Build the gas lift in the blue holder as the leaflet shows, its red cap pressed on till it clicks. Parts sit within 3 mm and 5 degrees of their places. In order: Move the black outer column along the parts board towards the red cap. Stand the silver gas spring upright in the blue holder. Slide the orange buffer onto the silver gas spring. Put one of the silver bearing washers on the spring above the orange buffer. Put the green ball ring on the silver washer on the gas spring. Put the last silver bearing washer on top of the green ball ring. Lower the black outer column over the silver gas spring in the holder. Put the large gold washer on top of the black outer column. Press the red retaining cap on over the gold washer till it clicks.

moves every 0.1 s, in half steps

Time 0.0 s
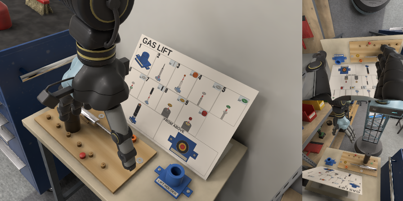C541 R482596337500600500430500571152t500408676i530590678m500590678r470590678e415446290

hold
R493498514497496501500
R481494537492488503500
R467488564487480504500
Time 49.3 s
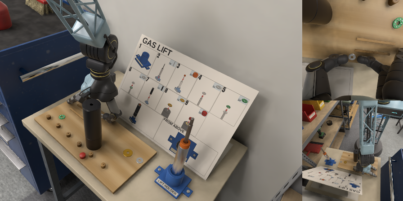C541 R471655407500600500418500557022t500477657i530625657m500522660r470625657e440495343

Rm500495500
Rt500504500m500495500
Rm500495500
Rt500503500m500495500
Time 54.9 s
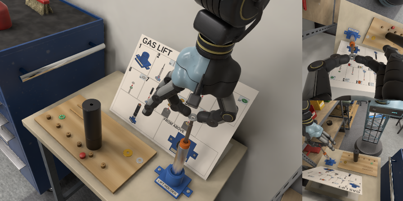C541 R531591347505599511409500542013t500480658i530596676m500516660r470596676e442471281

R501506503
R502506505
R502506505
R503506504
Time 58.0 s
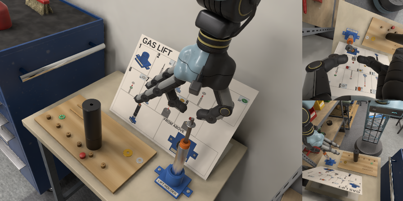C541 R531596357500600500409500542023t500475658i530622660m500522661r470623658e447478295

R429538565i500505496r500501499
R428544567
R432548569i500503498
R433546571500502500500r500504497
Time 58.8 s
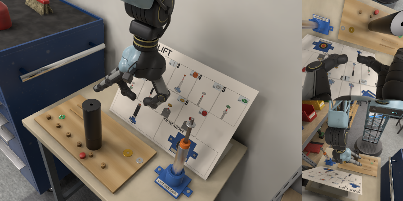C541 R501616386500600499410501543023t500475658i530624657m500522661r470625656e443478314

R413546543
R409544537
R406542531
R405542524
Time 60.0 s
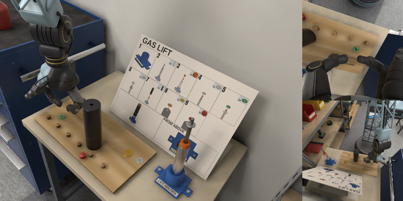C541 R441645402500600500410500544023t500475658i530624658m500522661r470625657e426476345

R479532503
R495522502
R500514500
R500508500
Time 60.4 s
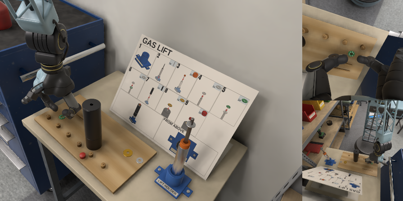C541 R438650402500600500410500544023t500475658i530624658m500522661r470625657e425479349

hold
hold
hold
R503512499
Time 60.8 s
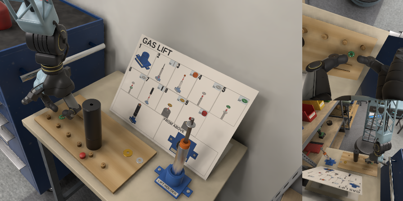C541 R438651402500600500410500544023t500475658i530624658m500522661r470625657e425480349

R504524500
R504524500
R500516500
R498508499
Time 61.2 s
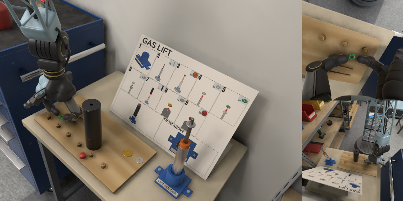C541 R438655402500600500410500544023t500475658i530624658m500522660r470625657e427483351

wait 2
Rt500502500m500498500
Rt500505500m500495500
hold
Rm500495500
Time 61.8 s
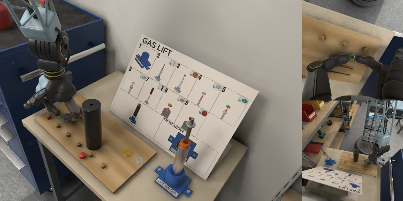C541 R438655402500600500410500544017t500478658i530624658m500519660r470625657e426483351

Rt500504500m500495500
Rm500495500
Rt500499499m500499499
Rt500501498i500498502m500496497r500495504
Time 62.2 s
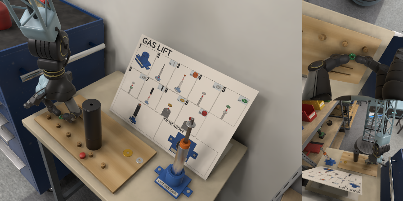C541 R438655402500600500410500544014t500479658i530624658m500516661r470625657e426483351

Ri500494505r500493506
Rt500503499i500491507m500495498r500493506
Ri500491507m500496499r500492506
Ri500492506r500492506
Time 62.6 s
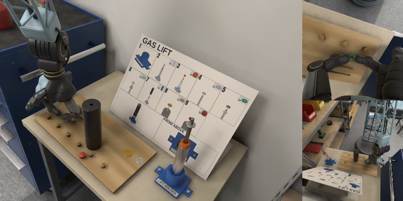C541 R438655402500600500410500544014t500479657i530616664m500516659r470617663e426483351

Ri500492505r500492506
R501498498i500493505r500492505
R504476497i500496502
R513452496t500503499i500498501m500495498r500498501
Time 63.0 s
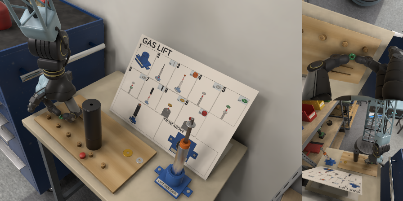C541 R439653402500600500410500544014t500479658i530608670m500516660r470607670e426482350

R543438490501500498500t500504498m500494497r500499501
R573436485503500499500t500505498i500498501m500493497r500498501
R588438482503500499500i500496502m500492497r500496502
R590438481503500499500t500506497i500495503m500491496r500495502
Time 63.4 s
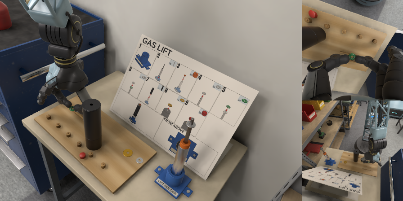C541 R452640399501600501410500543013t500479658i530605671m500516660r470605671e430475337

R590440483503500499500i500494503m500490495r500495503
R592440482503500499500t500507497i500494503r500494503
R591440479503500499500i500494503r500494503
R587438479503500499500
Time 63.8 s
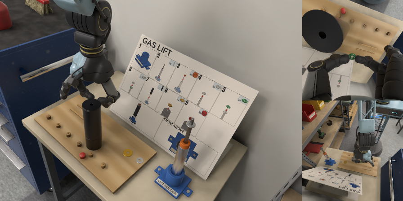C541 R472626395501600503410500543013t500479658i530599674m500516660r470598674e435472323

R587438474503498499500
R585438469504500497500i500498501r500498501
R580438462504500497500
R576436456
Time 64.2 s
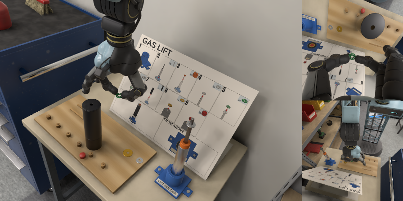C541 R490613388503600506410500543013t500479658i530596676m500516660r470596676e437470311

R572434451503500499500
R566434444504500497500
R561436437
R557436432503500499500
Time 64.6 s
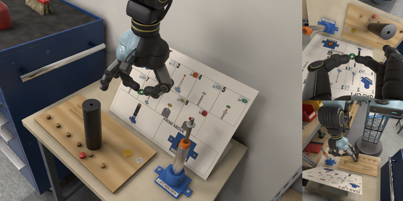C541 R504598376504600508409500542013t500479658i530596676m500516660r470595676e437466299

R557438428503500499500
R556442425503500499500
R561448428503500499500
R568460431503500499500
